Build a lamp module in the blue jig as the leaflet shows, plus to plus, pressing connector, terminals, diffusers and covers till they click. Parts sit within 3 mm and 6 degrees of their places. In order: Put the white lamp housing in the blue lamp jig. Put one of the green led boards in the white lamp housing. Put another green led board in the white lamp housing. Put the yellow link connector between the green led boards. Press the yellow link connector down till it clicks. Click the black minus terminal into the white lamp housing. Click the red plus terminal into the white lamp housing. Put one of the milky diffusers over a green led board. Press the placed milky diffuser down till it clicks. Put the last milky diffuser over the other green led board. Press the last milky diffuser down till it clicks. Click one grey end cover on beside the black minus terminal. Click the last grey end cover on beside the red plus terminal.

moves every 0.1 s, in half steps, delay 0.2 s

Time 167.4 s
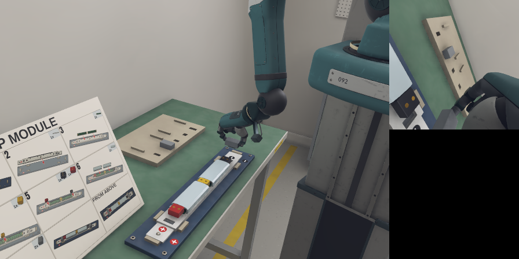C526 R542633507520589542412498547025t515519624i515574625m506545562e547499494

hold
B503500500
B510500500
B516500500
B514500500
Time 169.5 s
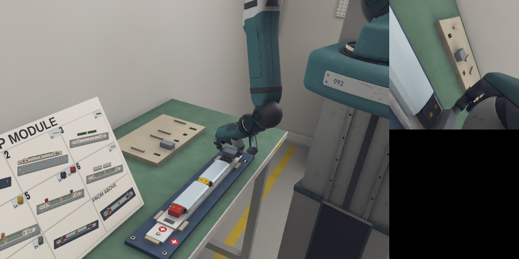C526 R539641504520589541412498548025t515519624i515574625m506545562e544508491

hold
R500504500
R500508500498500499500
R500510500
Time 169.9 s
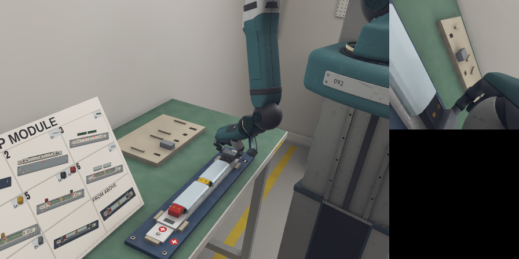C526 R539641504520589541412498548025t515519624i515574625m506545562e543508491

R500508500
hold
hold
hold
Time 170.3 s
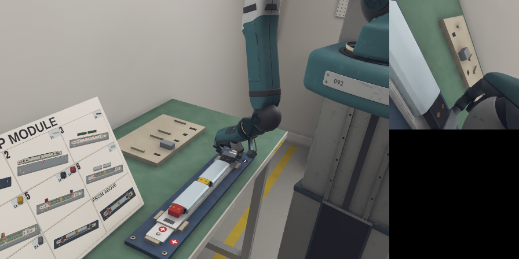C526 R539643504521589541412499548025t515519624i515574625m506545562e543510492

Rt502518496i502483496m500500502
Rt503530491i504472491
R500504500t504536488i505465488m500500501
R500506500i504465487
R500508500m500500499
R500512500t503536488
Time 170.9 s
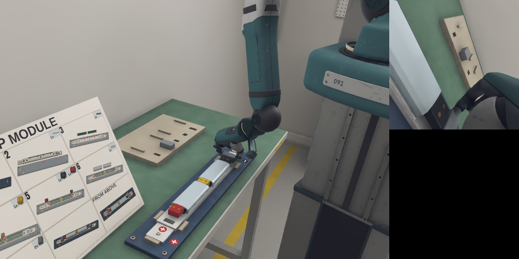C526 R539644504521589541412499548023t515521624i514573625m506545564e543510492

R500516500
R500518500
R500518500
R499516502
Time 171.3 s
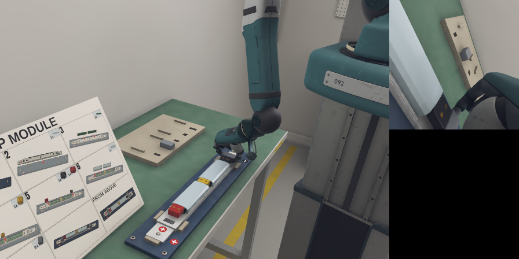C526 R539644504520589541412498548023t514521624i514573625m506545563e543511491

R499508502
R499502502
R499496502
R500492500
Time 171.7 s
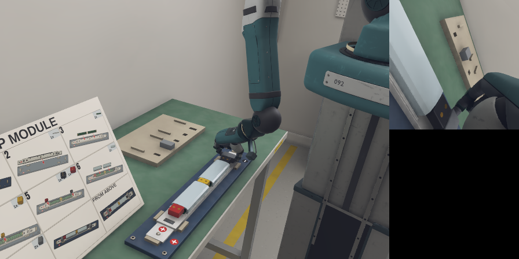C526 R539644504521589541412498548023t514521624i514573625m506545563e543511492

hold
hold
hold
R499502502t502528492i504473492
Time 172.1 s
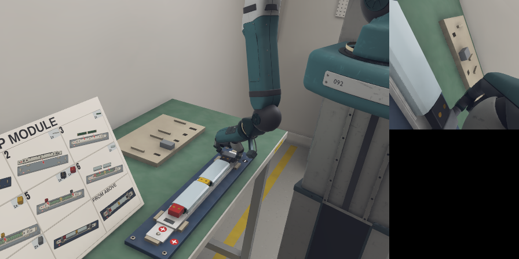C526 R539643504521589541412499548023t515521624i515573625m506545563e543510492

R500506500t500510498i501491498
R500506500t500499500i500501500
R500502500t500497500i500503500
R500494500t500495500i500504500
R500486500t500492500i500507500m500499505
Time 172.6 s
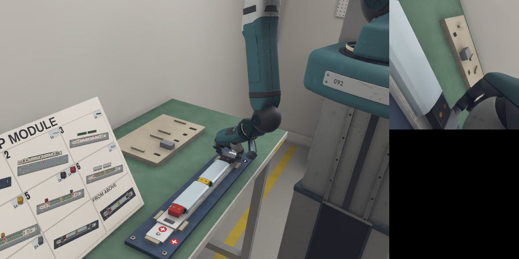C526 R539644504521589541412499548025t515520624i515574625m506545563e543510492

R500478500t500494500m500498507
R500472500t500498500i500502500m500498507
R500468500m500500506
R500470500
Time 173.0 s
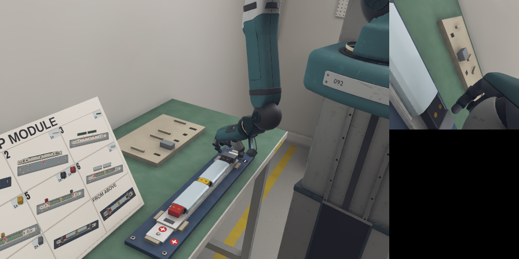C526 R539641504521589541412499548035t515513624i515581625m506544567e544508491

R500482500m500501503
hold
hold
hold
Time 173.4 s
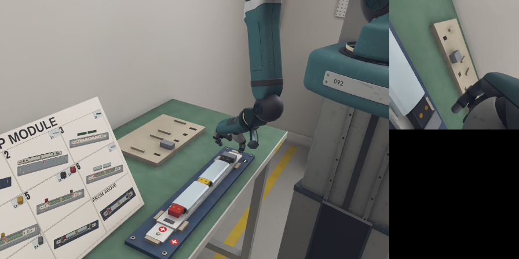C526 R539636504521589541412499548034t515513624i515581625m506543573e544502491

R477498508499498502500
R451496517495496504500
R425494525491496506500
R409494531488498506500
R399494534488498506500
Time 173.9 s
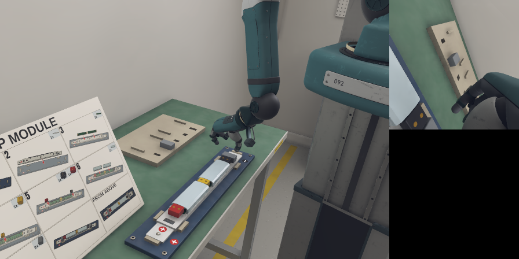C526 R535636505519590540411498547034t515513624i515581625m506544574e542501490

R398494532488498506500
R399492531488500506500
R397494530488502506500
R400500529488502506500
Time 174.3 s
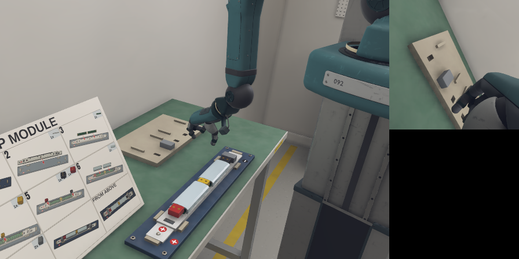C526 R513635513514594532411498545034t515513624i515581625m506544574e534496483

R406508528491502506500
R429520520492502504500
R457526511495502504500
R480520503
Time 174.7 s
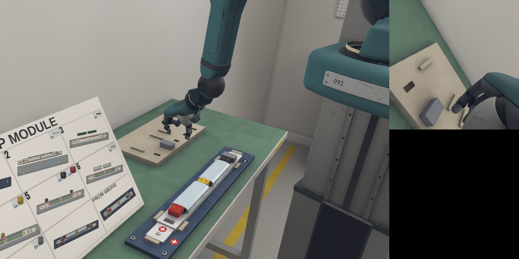C526 R495635518512596525412499547034t515513624i515581625m506544574e530498480

hold
hold
hold
R501514498
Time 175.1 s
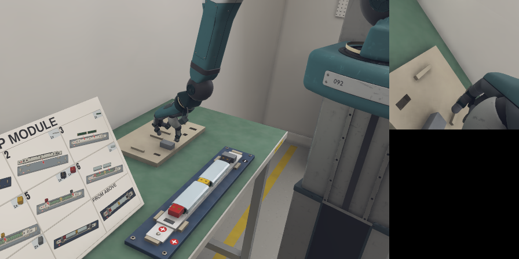C526 R490639520511597522412499548034t515513624i515581625m506544574e528503480

R501528498
R501534498
R500526500
R500516500
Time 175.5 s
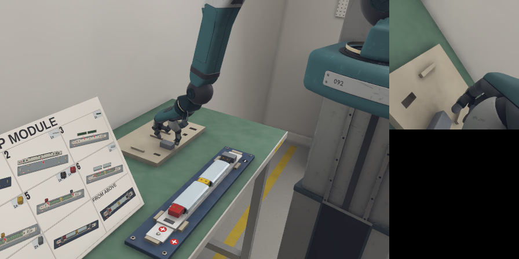C526 R490642519511597522412499548034t515513624i515581625m506544574e528505480

hold
hold
Rt500505500i500495500
hold
Ri500495500
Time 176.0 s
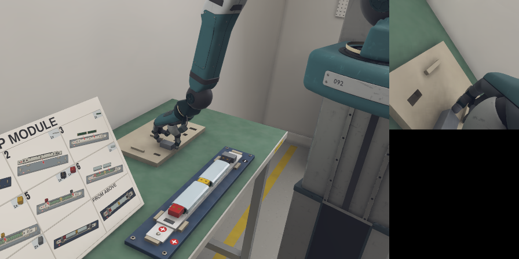C526 R490645520510597522412498548034t515513624i515581625m506544574e528509480

Rt500504500i500495500
Rt500504500i500495500
Rt500499500i501500500
Rt500503500i501497500m500500499
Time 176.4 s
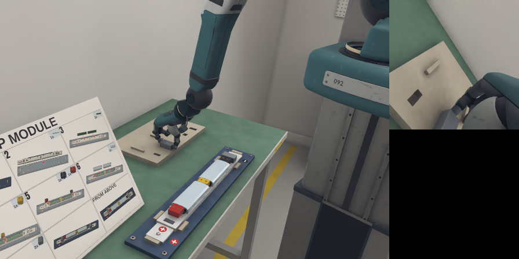C526 R490645520510597523412498548026t515518624i515575625m506544574e528509480

Rt501507499i501493499m500500497
Rt501508499i501492499
Rt501509499i501491499m500500497
Rm500500497
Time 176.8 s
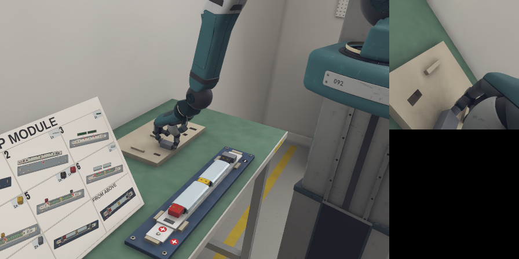C526 R490645520510597522412498548025t515519624i515574625m506544572e528509480

Rm500500497
Rm500500497
R500498500m500500497
R500486500
R501468498m500500497
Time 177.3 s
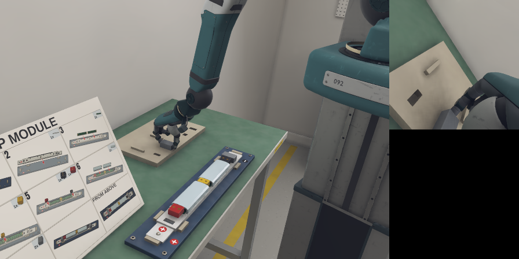C526 R490645520510597523412498548025t515519624i515573625m506544568e528509480

R507444493
R518430481
R542444456m500501498
R563472432
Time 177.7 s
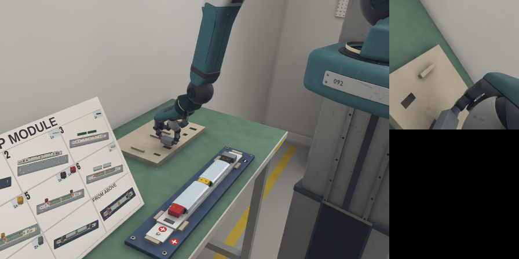C526 R491637519510597523412498548025t515519624i516573626m506544565e529499479

R578494418
R581502415
R582504414
R581506415
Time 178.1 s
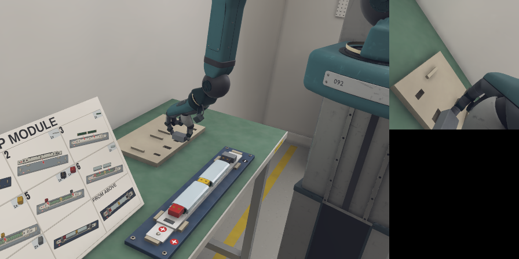C526 R501631507510597523412498547025t515519624i516573626m506545563e530492478

R581506415
R581506415
R581504415
R578504418
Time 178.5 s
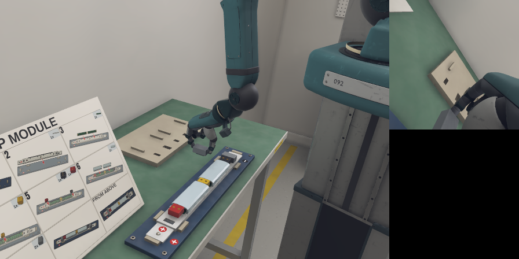C526 R518632489510597523412498547025t515519624i516573626m506545563e529494478

R565504433
R548504451
R526502474
hold
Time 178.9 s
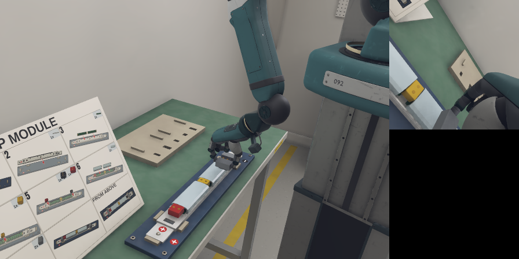C526 R533633473510597522412498547025t515519624i516573626m506545563e528502479

hold
hold
R500500500 B503500500
B512500500
B526500500
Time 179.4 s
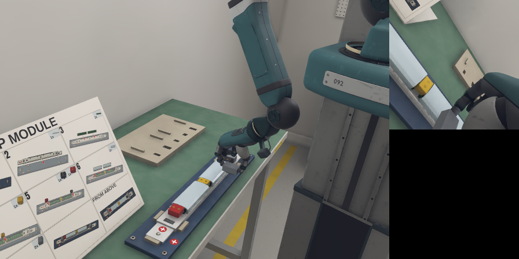C526 R536633470510597522412498547025t515519624i516573626m506545563e528504479

B540500501
B551500501
B559500501
R500500500 B564500501
